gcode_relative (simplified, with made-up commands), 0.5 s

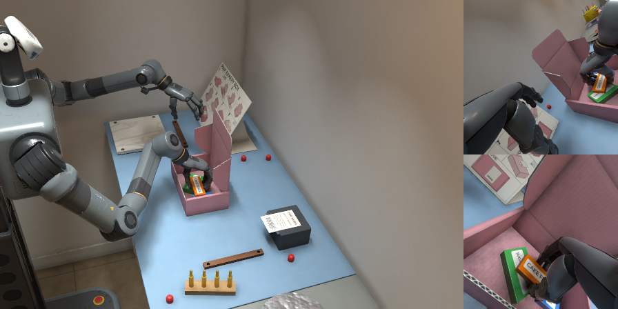R 570 12 903, 0 -14 -99, 100 -4 1, 35, tips 17 19 124, 26 70 125, 6 70 124, -14 66 121. L 600 253 1044, 21 -15 -97, -76 60 -26, 83, tips 16 4 123, 28 -96 125, 6 -97 124, -17 -96 121. Base. Camera 173 -1274 2059, 30 74 -60, 94 -35 4

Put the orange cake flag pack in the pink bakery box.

T1 G91 G1 X0.0 Y0.0 Z0.0 A0.0 B0.0 C0.0 S45.5
T1 M100 (thumb) -0.6 -9.6 0.5
T1 M100 (index) 0.7 10.0 0.6
T1 M100 (middle) 0.0 9.4 0.7
T1 M100 (ring) -0.5 8.8 -0.1
T2 G91 G1 X0.0 Y0.0 Z0.0 A0.0 B0.0 C0.0 S83.6
